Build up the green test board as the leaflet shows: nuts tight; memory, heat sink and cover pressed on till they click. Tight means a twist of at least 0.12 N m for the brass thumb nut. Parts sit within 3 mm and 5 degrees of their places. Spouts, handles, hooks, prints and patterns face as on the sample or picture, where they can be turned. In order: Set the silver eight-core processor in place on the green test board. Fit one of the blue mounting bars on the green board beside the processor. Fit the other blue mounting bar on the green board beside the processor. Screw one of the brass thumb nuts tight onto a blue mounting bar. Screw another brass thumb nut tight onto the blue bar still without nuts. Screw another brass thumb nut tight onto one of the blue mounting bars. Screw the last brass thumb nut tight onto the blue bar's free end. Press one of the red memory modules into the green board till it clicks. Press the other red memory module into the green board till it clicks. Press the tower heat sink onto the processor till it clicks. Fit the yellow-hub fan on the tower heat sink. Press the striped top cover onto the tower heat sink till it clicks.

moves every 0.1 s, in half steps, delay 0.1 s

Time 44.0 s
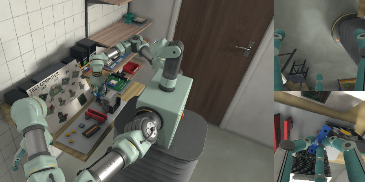C537 R465725534502600505561495579015t500482647i512508645m488508646e520651569 L436679371500600500510500599142t500582647i571459647m429459647e473643315

R547460617498490501500
R550482629496490501500
R552498634496490501500
R554510634496490501500
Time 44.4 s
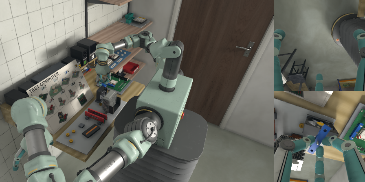C537 R473718555502600503556497583015t500481647i512507645m488508646e537646576 L436679371500600500510500599142t500582647i571459647m429459647e473643316

R553520632496490501500t500511495i497492497m502493497
R552530630498488501500
R550538631498488501500
R550540629499488503500
